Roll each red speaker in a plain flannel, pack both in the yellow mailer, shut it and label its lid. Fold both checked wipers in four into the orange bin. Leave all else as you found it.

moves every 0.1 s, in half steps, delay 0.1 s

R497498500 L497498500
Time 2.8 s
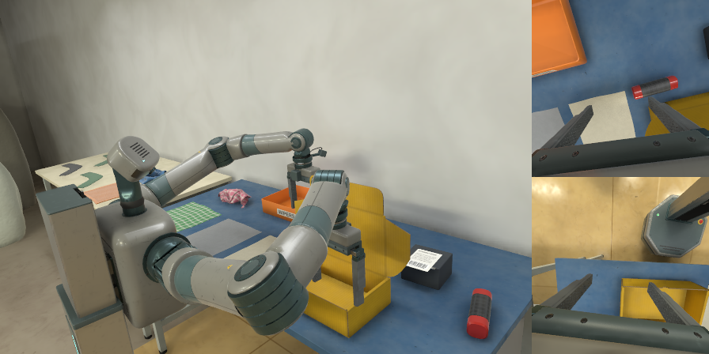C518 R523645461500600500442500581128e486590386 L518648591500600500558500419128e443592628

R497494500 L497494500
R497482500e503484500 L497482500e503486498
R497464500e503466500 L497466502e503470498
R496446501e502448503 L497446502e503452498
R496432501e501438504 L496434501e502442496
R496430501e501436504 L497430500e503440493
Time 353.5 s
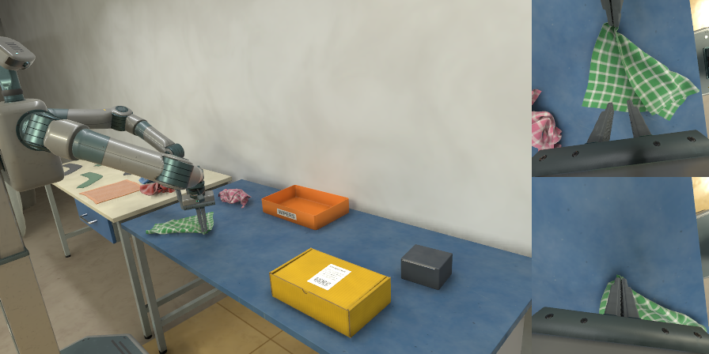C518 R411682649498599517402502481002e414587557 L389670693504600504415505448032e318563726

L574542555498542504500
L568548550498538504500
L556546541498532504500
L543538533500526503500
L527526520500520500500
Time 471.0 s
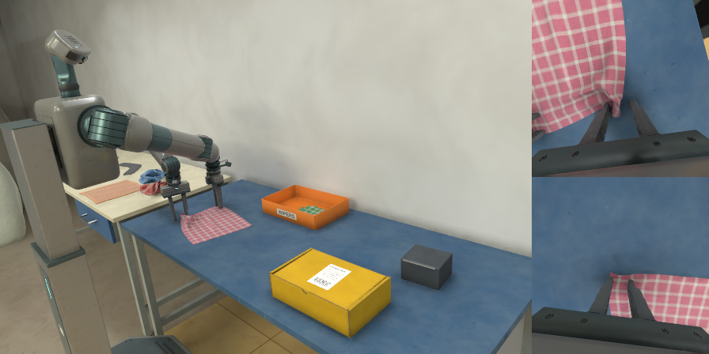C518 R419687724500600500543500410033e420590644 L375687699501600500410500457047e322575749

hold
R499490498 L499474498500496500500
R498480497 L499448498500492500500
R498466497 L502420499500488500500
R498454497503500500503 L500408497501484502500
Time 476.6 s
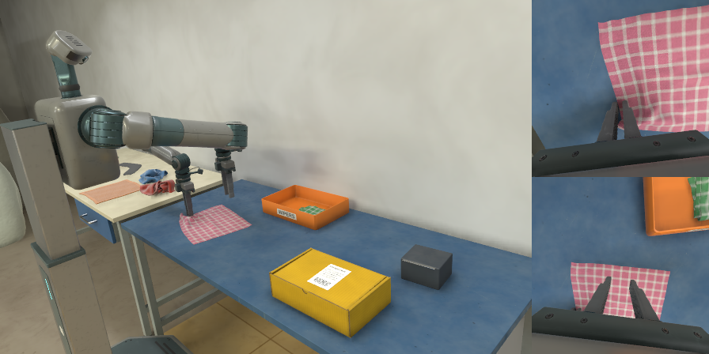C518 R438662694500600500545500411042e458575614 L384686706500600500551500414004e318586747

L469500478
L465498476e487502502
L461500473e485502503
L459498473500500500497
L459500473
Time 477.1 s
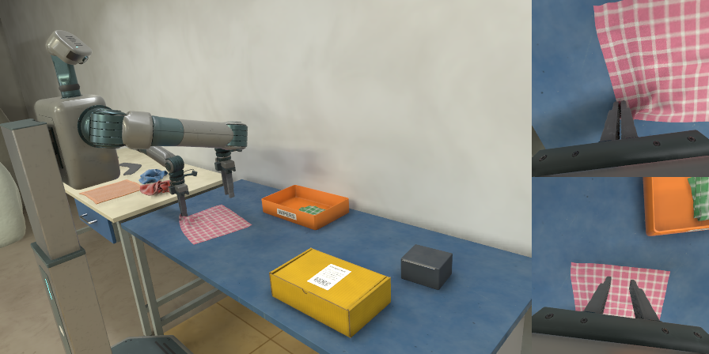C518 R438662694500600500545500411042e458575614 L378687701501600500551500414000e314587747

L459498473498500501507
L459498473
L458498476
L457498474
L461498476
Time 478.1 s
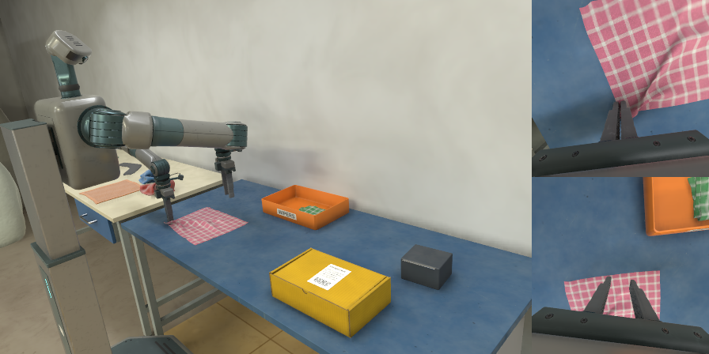C518 R438662694500600500545500411042e458575614 L364687693500600500551500414004e306590747

L495450472502500499514
L508436460500502500500
L526434447501506502512
L547440435501510502500
L559456431501510502504e600496475
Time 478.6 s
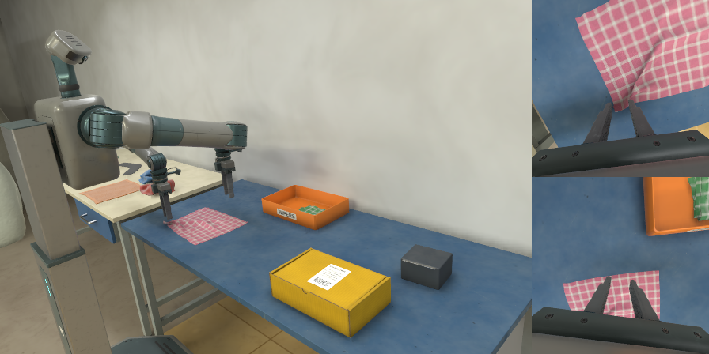C518 R437662694500600500545500411042e458575614 L365677686500600500550500413039e309588748

L556472438500508500500
L542484455500506500500
L523492474
hold
hold
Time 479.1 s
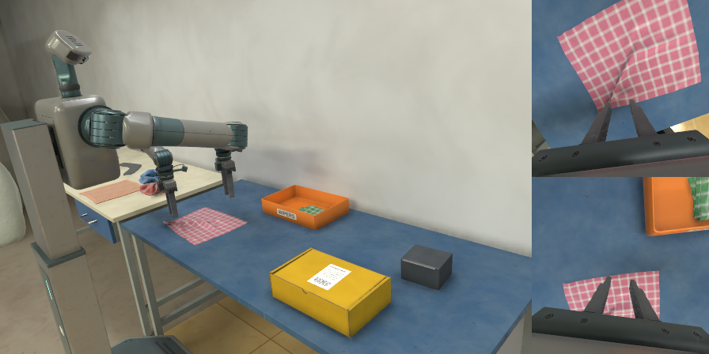C518 R438662694500600500545500411042e458575614 L374672677500600500545500411043e325588744

hold
hold
R493510500500496500500 L505504489500496500500
R486522500500492500500 L508512480500492500500
R474540501500486500500 L516520467500488500500
R467552502500484500500e480528517 L520526459500484500500
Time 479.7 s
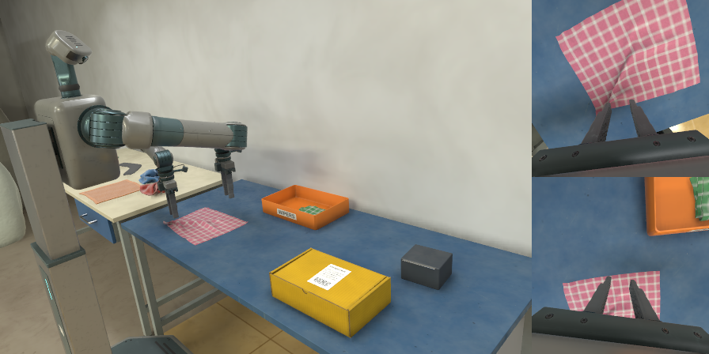C518 R437663695500600500546500411042e458576614 L375673675500600500547500411043e326589743

R461560503500482500500e475532520 L522530452500482500500
R461564503500480500500e473534521 L523532449500480500500
R463560504500480500500 L522530452500480500500
R465554503502482499500 L520526459502482499500
R472544503502486499500 L517520466500486497500
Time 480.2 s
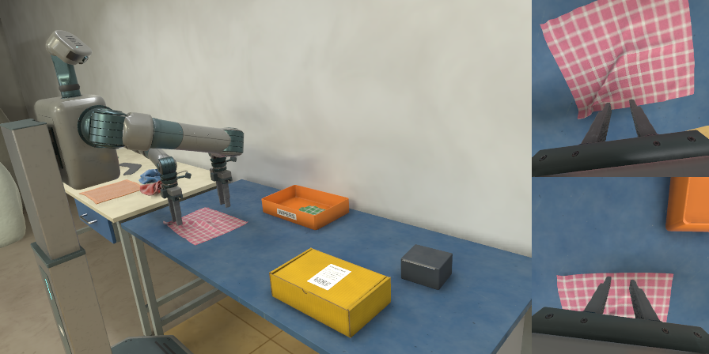C518 R430675695500600499557500418042e453582618 L379679667499600500557500418043e333597736

R477532502503490500500 L512516472499490498500
R486518500
R492508499500496500500 L503504490500496500500
hold
hold
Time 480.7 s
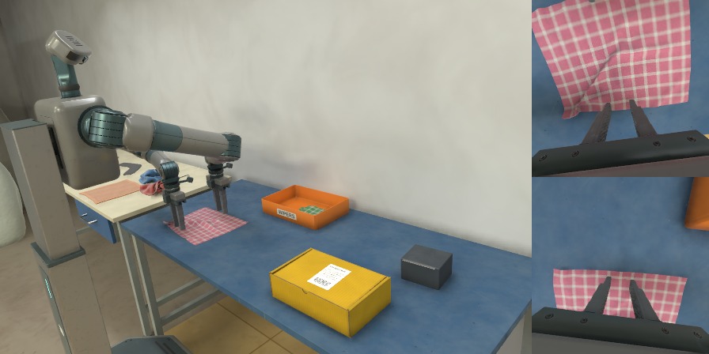C518 R426682696500600500563500422042e451586619 L382682662500600500563500422043e336601732

hold
R500506497 L501506494
R499514498 L504514492
R499522498 L506520488
R499522498 L507522490
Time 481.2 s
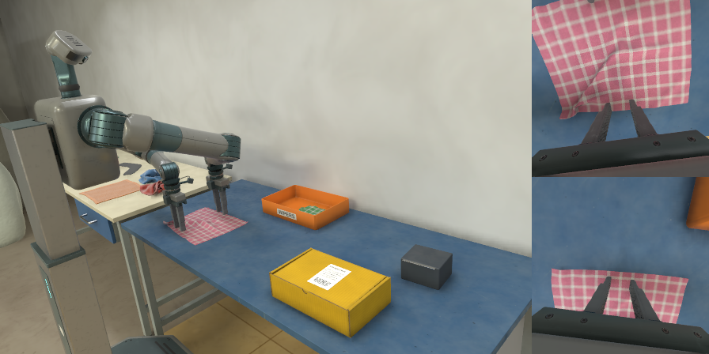C518 R426683696500600500563500422042e450587619 L382684661500600500563500422043e336602731

R499520498 L506520491
R499518498 L502518496
R499512498 L500512497e503500498
hold
hold
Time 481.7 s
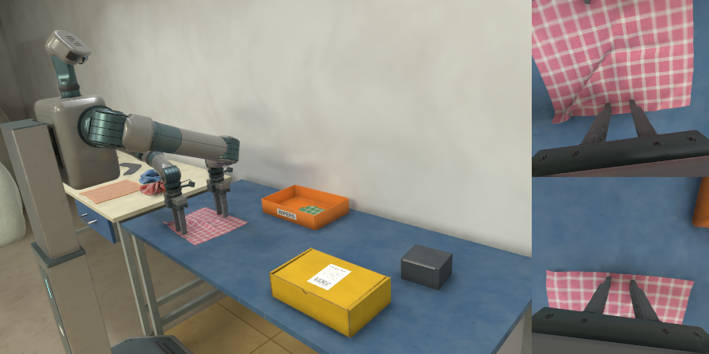C518 R426687696500600500563500422042e449589620 L383687660500600500563500422043e337604729

hold
hold
R499504498500500500493 L499504498500500500493
hold
hold
hold
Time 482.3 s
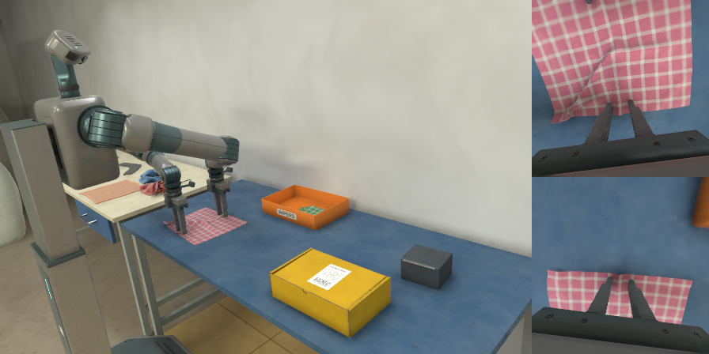C518 R426687696500600500563500422036e449589620 L383687660500600500563500422036e338604729

R499504498500500500494 L499504498500500500494
hold
hold
hold
R498504497500500500493 L497504500500500500493
hold
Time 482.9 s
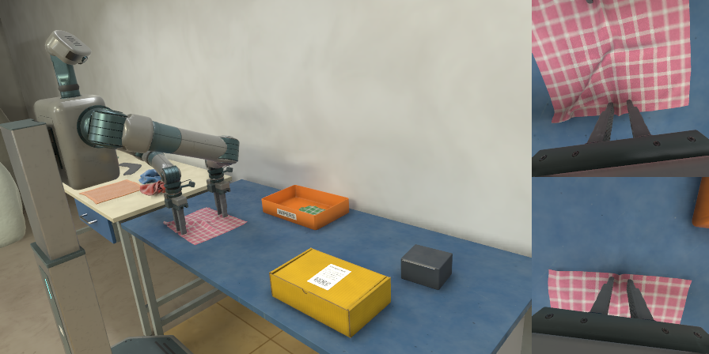C518 R426687696500600500563500422030e449589620 L383687660500600500563500422031e338604729

hold
hold
R499504496498500501494 L497504500500500500494
hold
R499504496498500501493 L499504498500500500493
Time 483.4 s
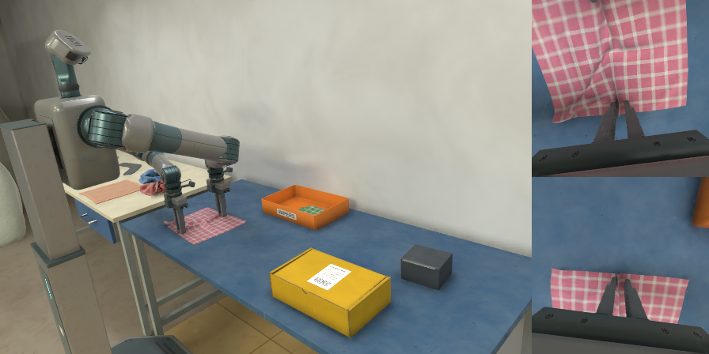C518 R426687696500600500563500422018e449589620 L383687660500600500563500422018e337604729

hold
hold
R498504497500500500496 L499504498500500500496
hold
hold
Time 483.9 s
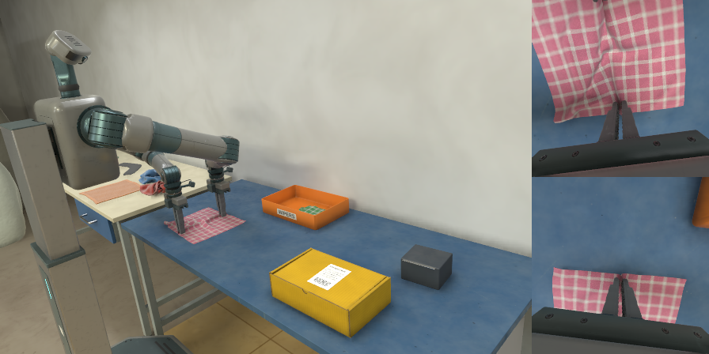C518 R426687696500600500563500422007e449589620 L383687660500600500563500422008e337604729

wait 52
R498500497 L499502498
R498498497 L499498498
hold
R500498497500500500495 L499498498502500499495
hold
R500498497
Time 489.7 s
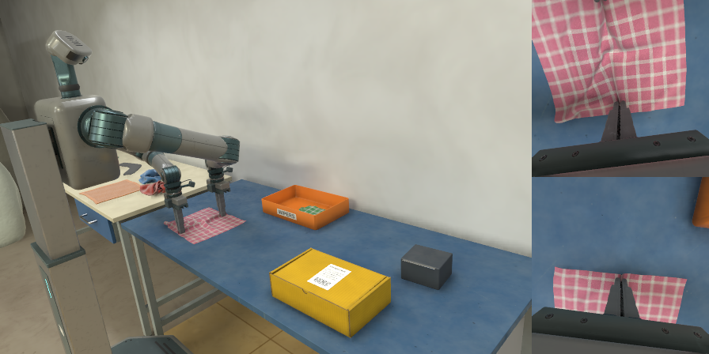C518 R426687696500600500563500422002e449589619 L383687660500600500563500422003e337604729

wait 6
R497500500 L500500500
hold
hold
hold
R499486498500498500500 L498486501500498500500
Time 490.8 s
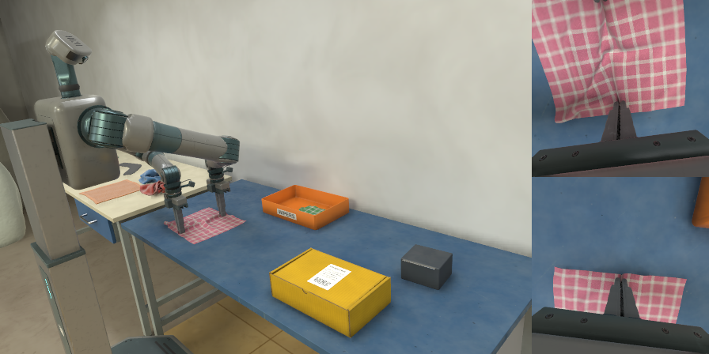C518 R426687696500600500563500422002e449589620 L383687660500600500563500422003e338604729

R498470501 L497472502500496500500
R498448504 L493452505
R497434507 L491436509
R497426510 L489428513500502500500
R496426512e509456513 L488426514e501454526
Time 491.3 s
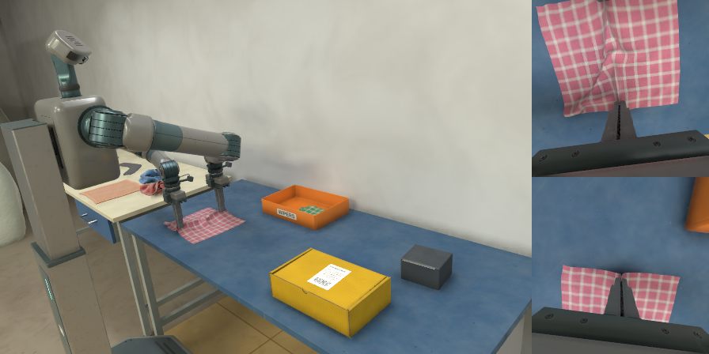C518 R426679697500600500564500423002e450586620 L383680661501600500564500423003e337601731

R492428516501502502500 L487428516
R490430520 L486430518
R486432522 L483434522501500502500
R484432526501500502500 L482434523502500503500
R482434530502500503500 L483436527
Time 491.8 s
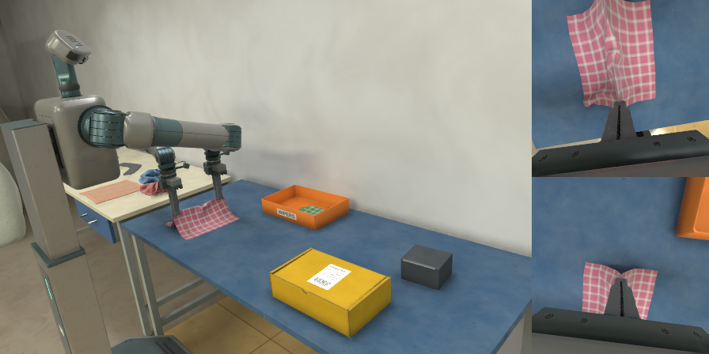C518 R424665701500600501563501422002e452578622 L380666665501600500563500422003e336593737

R480434534 L479438532505498504500
R478438538505498504500 L477438536505498504500
R474438543505498504500 L473440539506498505500
R471440545506498505500 L473440541506498505500e484446529
R468444548506498505500 L471442542507498507500
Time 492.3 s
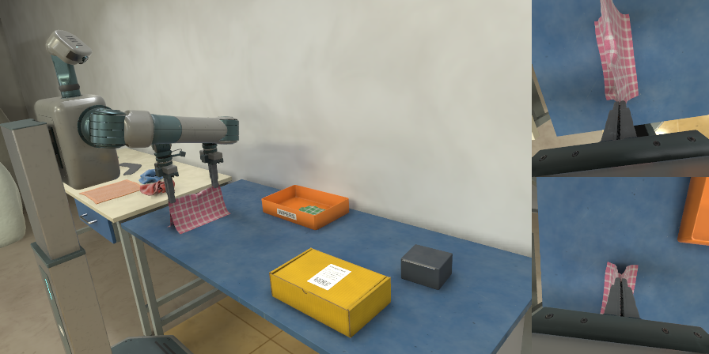C518 R420653708497600503564504423002e450572626 L376653672498600503564503423003e334584742

R470448548508498504500 L472448544507498507500
R472454544508498504500 L475454540507498507500
R475462537506498505500e481482526 L477464533
R481472528505498504500 L483472527505498504500
R487482516 L489482515
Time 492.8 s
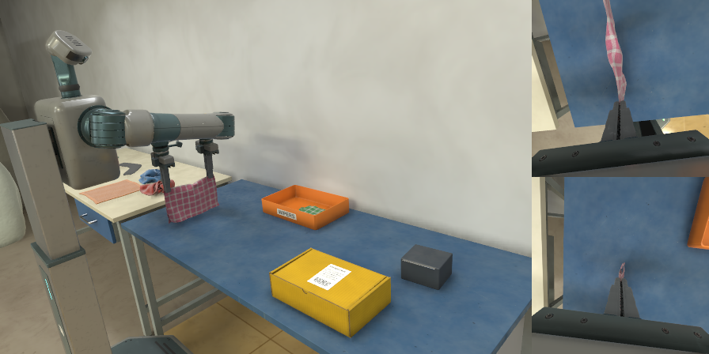C518 R414644718494600507564509424002e446568632 L370644681494600507565509424003e330575747

R493490507
hold
hold
hold
hold
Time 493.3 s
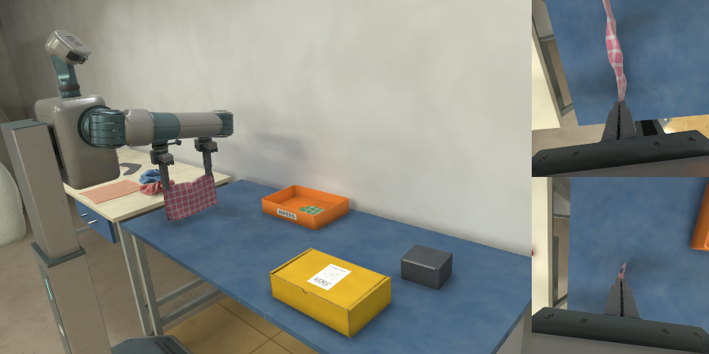C518 R413642719493599508565510425002e445566634 L369642682493599508565510425003e328573748

hold
hold
hold
hold
hold
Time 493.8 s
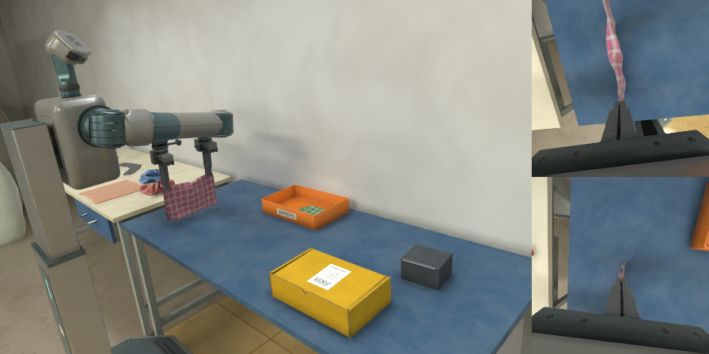C518 R413642719493599508565510425002e445566634 L369642682493599508565510425003e328573748

R506508491502500503500 L503510490504500502500
R510522483505500504500 L510522483505500504500
R520540473510500507500 L520540473510500507500
R528550463511500509500 L529550465511500509500
R531558458513500511500 L531558458513500511500
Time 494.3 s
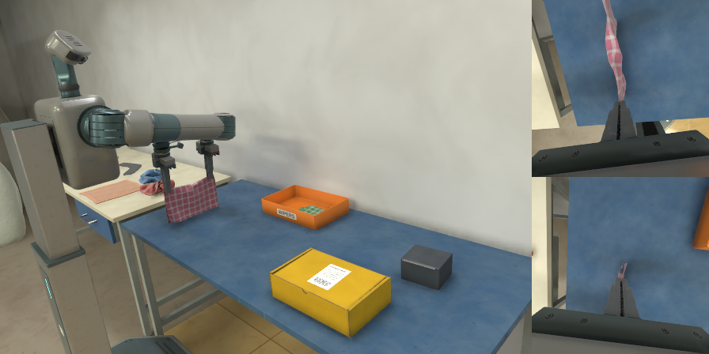C518 R415646717491599511565514425002e447568631 L371646680491599511565514425003e332575745

R533558457513500511500 L533560457511500509500
R532558455513500511500 L533560457513500508500
R532558455511500509500 L532558455511500509500e578520440
R534556454511500509500 L534556454513500508500e584506435
R535556453511500509500 L535556453511500509500e578504437
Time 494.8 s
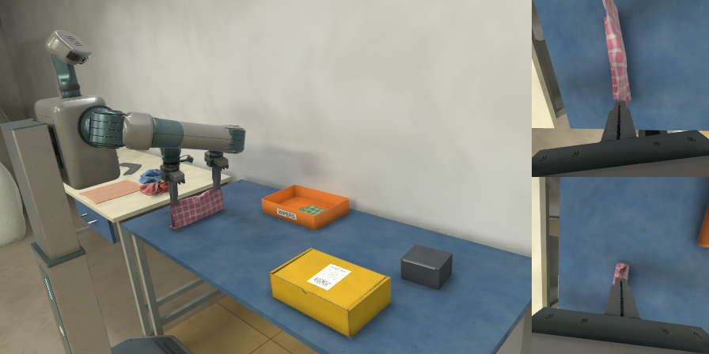C518 R422658709484597519563525426002e455578617 L378659672483597519563525427003e348584734

R538554453511500509500 L537554452510500507500
R537554452511500509500 L537554452510500507500
R537552452511500509500 L537552452510500507500
R537550452511500509500 L537550452510500507500
R538550451510500507500e513532432 L538548451510500507500
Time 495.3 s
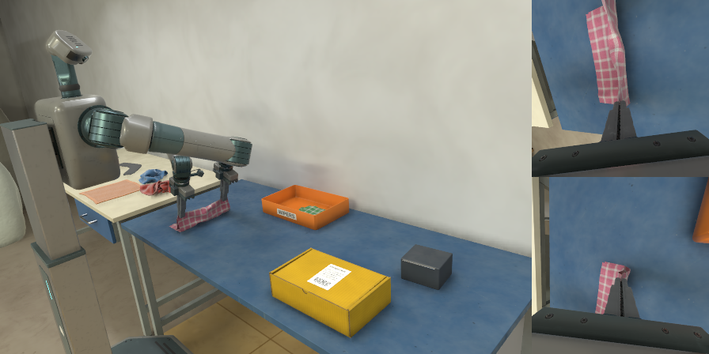C518 R429670700477594526561534429002e460587602 L386670663477594526561535429003e362587720

R538546451510500507500e511528436 L540546449510500507500
R539544448510500507500 L540544449510502507500
R541542447510500507500 L540542449509502506500
R537538449510500507500 L537538449508500504500
R535532456507500507500 L534532454508500504500
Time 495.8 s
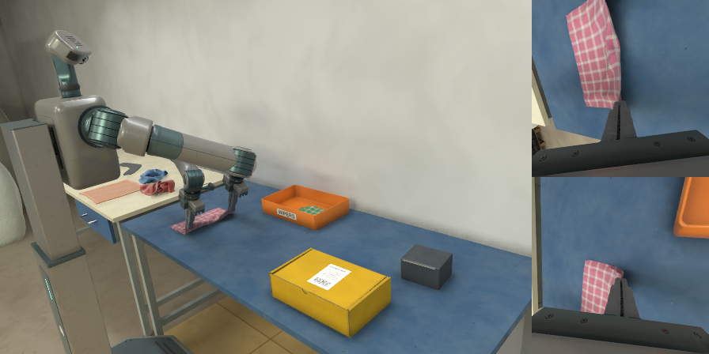C518 R438679690472590532559543432002e463593588 L395680653471590533559543432003e372594703

R529524465506500505500 L528526463
R522520472 L522518472504500502500
R512512482 L513510484
hold
hold
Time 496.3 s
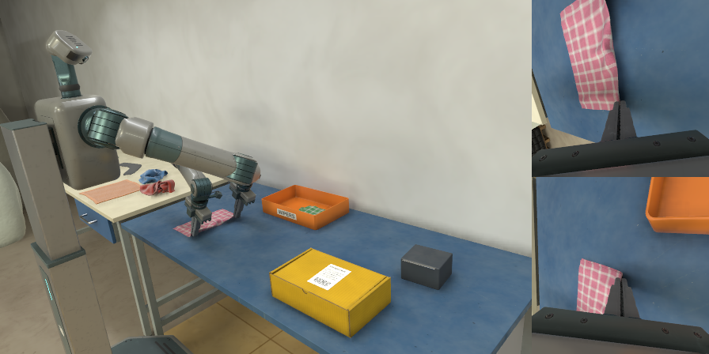C518 R444684684469588535558547433002e463597580 L400684647469588535558547433003e377598691

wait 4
R496496501
hold
hold
hold
R498498501500500500513 L497498502500500500514
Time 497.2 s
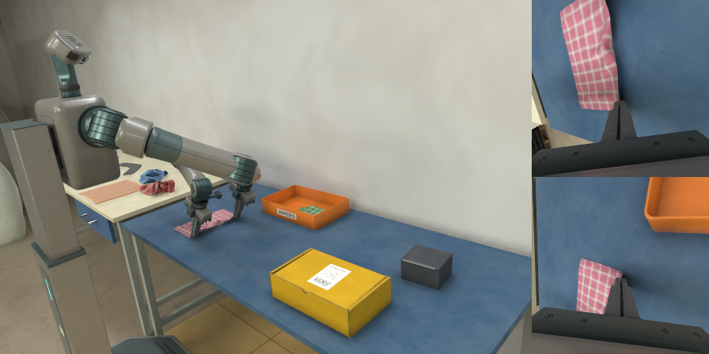C518 R444684684469588535558547433002e464597579 L400684647469588535558547433003e377598691

hold
hold
L497498500
R497494500 L499496498
R503482490 L504482492e511484495
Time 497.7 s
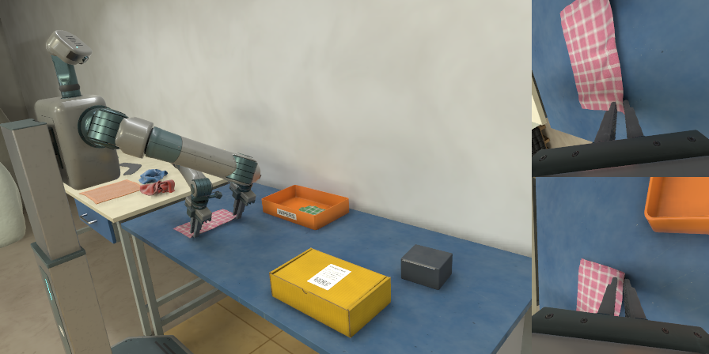C518 R444684684469588535558547433015e463597579 L400684647469588535558547433017e377598691

R510464483499500498505 L510466483499500498504
R515448477498500497500 L515450477497500495500
R517442476494502495508 L515442477494502495503
R512448482493504493500 L509448489494504495500
R505460489491508494511e514466502 L498460501493508493503
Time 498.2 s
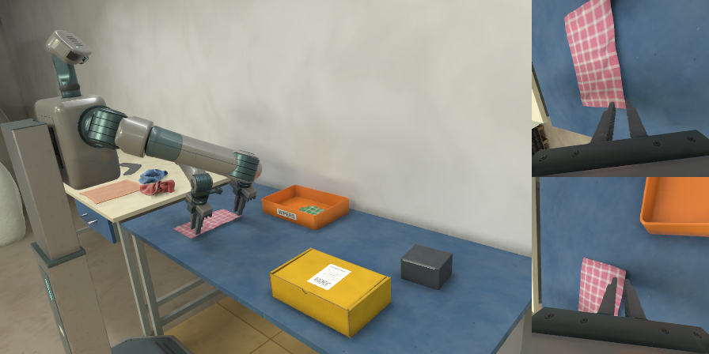C518 R446678681471589534558545432015e466593576 L403678644471589534559545432024e380594690

R501472492491514494500 L488472518493514493500
R500478490489520495505 L484478529491522491504
R497482485488526496500 L478482538491528491500
R496482483487532495504 L475484545490534490504
R492484479487536495500 L474486553489540491500
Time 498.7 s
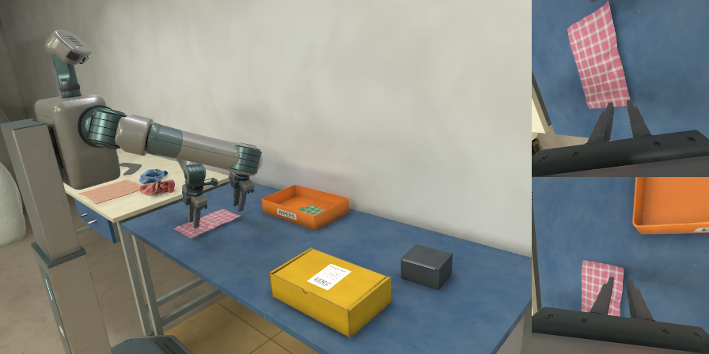C518 R447672678477592531552538424030e469587575 L401672647479592532553538424031e378589698

R491486480487540495504 L473488559490544493504
R488488476486544498500 L475488562490546493500
R484490477486546500504 L478490562488546494503
R483492476486546500500 L481492563488546494500e450458582
R479494478486544500503 L484494560488546494504
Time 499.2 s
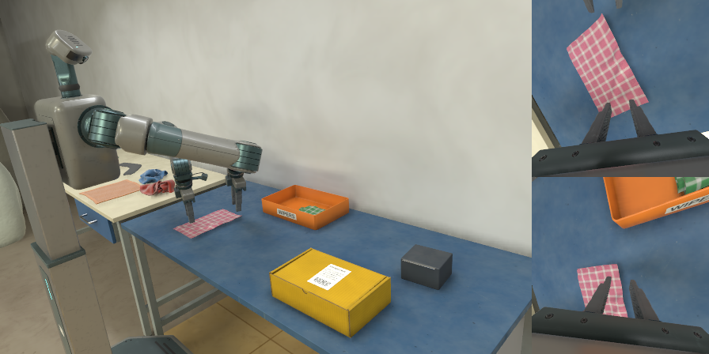C518 R446669674488596527530529409042e469585574 L397670658494596529530529409042e369584714

R476494480487542499500 L486494556489546495500
R474496481488542501503 L489496554489544498503
R473498483488540501500 L493496549489540498500
R474500484490538503504 L496498547490538500503
R472502485490536503500 L499502543490536500500
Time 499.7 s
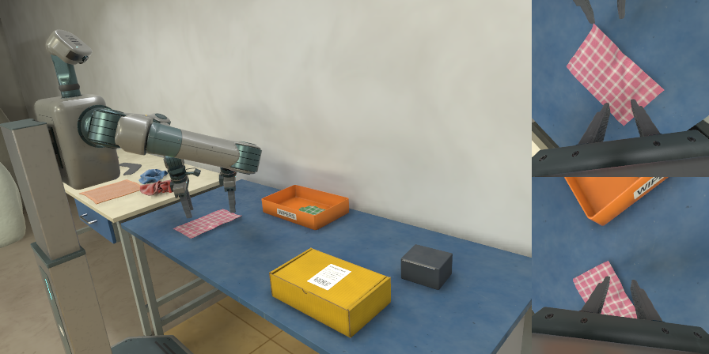C518 R442668670495598521501521402048e469586575 L394669669505598521501521402049e359576729

R472502485490536503503 L503502542490536500503
R471504486490536503500 L503506539490536500500
R467506489490538503503e492512523 L505506538488538501503
R467508492491538504500 L507508537490538503500
R465510493491538504503 L508510536491538501503
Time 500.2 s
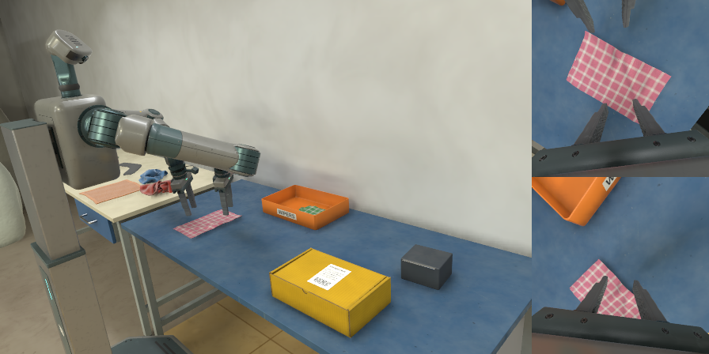C518 R437669667498599515476514404058e467589578 L395670678509599512476514404058e349571737

R465512496491536504500 L509512533492538503500e476474522
R465514496491536504503 L510514532492538503503
R462516498493538505500 L511514529492538503500
R463518497493538505500 L511518526492536503503
R461520501493538505500 L512520524492536503500
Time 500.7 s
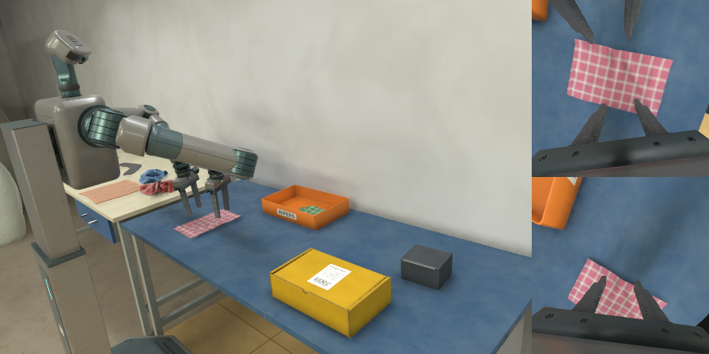C518 R430672666498600509451507413064e464593582 L397673685509600503451507413064e344566742

R462520502493536505505 L513520522493538505500
R465520506495534506500 L514520520493536505500
R469518505496532505500 L512518516495532503503
R473516504498526504500 L508516511497526502500
R480512502497520502500 L506512508498520501500
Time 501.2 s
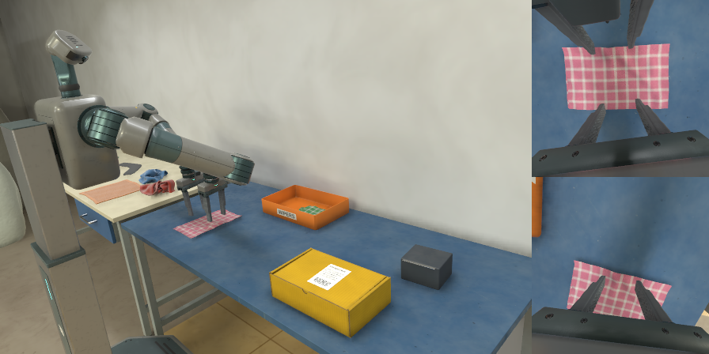C518 R423676667496600506431502428069e460599586 L399677689506600496431501428070e343565742

R487508502498512501500 L502506503498512501500
L500502500
hold
R497498500
hold
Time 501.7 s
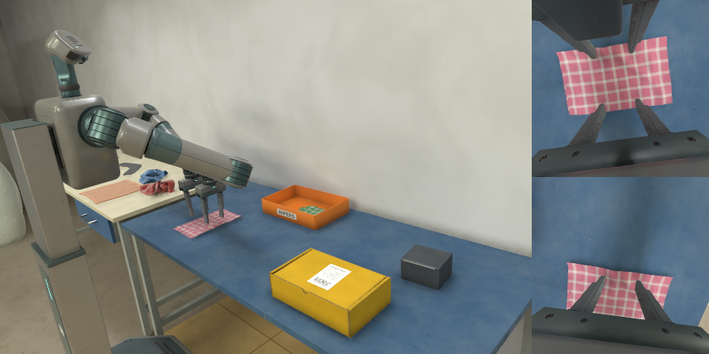C518 R420678667496600505424500435069e459602587 L400679691505600494424500435070e343566742

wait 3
L499498498
hold
hold
R499506498 L499506498
R500514500 L499514498
R500528500 L499526498
R500534500 L499532498e510518490
R500532500500498500500 L498530497500498500500e510516490
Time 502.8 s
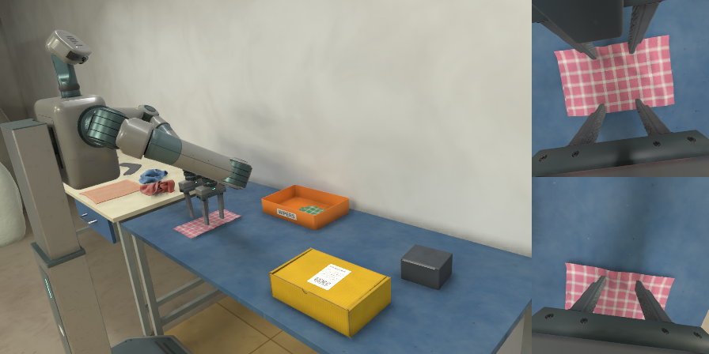C518 R420681667495600505424500434069e458602587 L400681691505600494424500434070e344567742

R500524500 L499526498e509516491
R500520500 L499522498
R499520498 L499520498
hold
R499508498 L499506498
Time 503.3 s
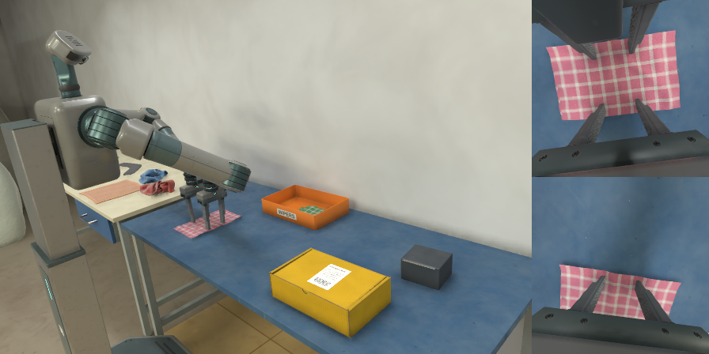C518 R421687667495600505425500434069e457605587 L400687690505600494425500434070e345570740

hold
hold
R499504498500500500490 L499506498500500500490
R499504498500500500490 L499506498500500500490
hold
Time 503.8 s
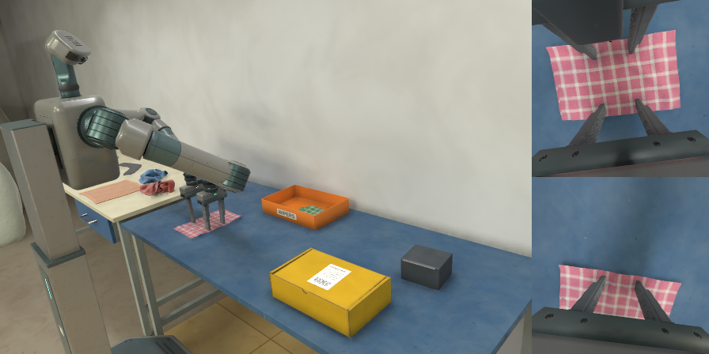C518 R421687668496600505425500434059e456605587 L400687690505600495425500434060e345571740

hold
R499504498500500500492 L497506500500500500490
L497504500500500500490
hold
hold
R499504498500500500490 L497506500500500500492
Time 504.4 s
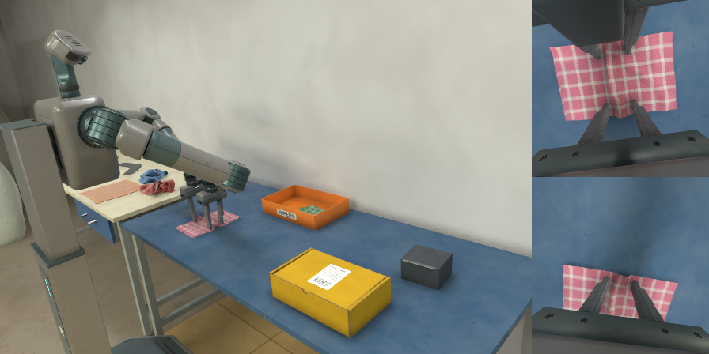C518 R421687668496600505425500434052e456605587 L400687690505600495425500434051e345571740

R499504498500500500490
hold
hold
R499504498500500500490 L497506500500500500490
R499504498500500500490 L497506500500500500490
